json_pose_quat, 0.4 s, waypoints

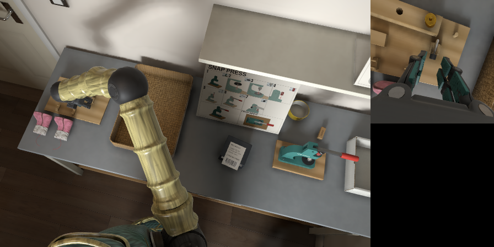R 827 -6 77, 20 -16 -97, -60 -80 1, 35. Base. Camera 95 -222 1370, 32 -14 -94, -37 -93 1
{"arm": {"position": [0.827, -0.006, 0.077], "rotation": [0.044, 0.941, -0.314, 0.122], "gripper": 0.035}, "base": [0.000, 0.000, 0.000]}

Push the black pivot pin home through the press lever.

{"arm": {"position": [0.823, -0.005, 0.035], "rotation": [0.038, 0.939, -0.317, 0.124]}}
